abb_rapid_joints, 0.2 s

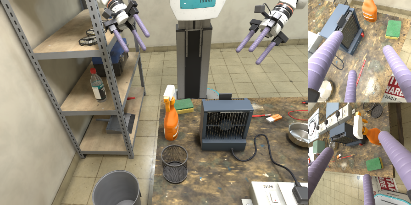R joints 150 -10 -26 115 -102 68 -137, 663 -251 1086, 61 50 -62, 56 -82 -11, 88. L joints 129 54 41 112 119 21 -31, 662 140 1029, 46 -62 -63, -82 -57 -3, 79. Torso joints 738. Camera 1366 -113 1374, -78 -12 -62, -8 99 -9
T_ROB_R: MoveAbsJ [149.6,-10.1,-26.0,115.4,-101.6,68.3,-136.6], vmax, fine, tool0;
T_ROB_R: g_MoveTo 87.8;
T_ROB_L: MoveAbsJ [128.8,54.2,40.9,112.3,119.5,21.0,-31.4], vmax, fine, tool0;
T_ROB_L: g_MoveTo 78.8;
Set_torso [738.0];

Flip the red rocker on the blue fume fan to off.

T_ROB_R: MoveAbsJ [145.5,-9.6,-22.5,108.5,-105.5,70.0,-137.9], vmax, fine, tool0;
T_ROB_R: g_MoveTo 79.5;
T_ROB_L: MoveAbsJ [125.1,49.0,39.9,111.0,116.8,14.1,-29.9], vmax, fine, tool0;
T_ROB_L: g_MoveTo 66.4;
